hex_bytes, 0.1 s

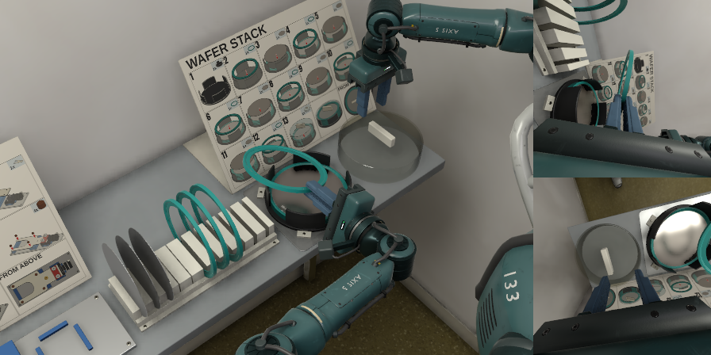R 193 879 986, -1 100 0, -78 -1 -62, 44. L 64 896 774, -60 10 79, 24 -92 30, 6. Base. Camera 1920, -2 74 67, 100 2 0

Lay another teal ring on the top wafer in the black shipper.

80080080080080080099F77E7C080A815809719FFF800800800
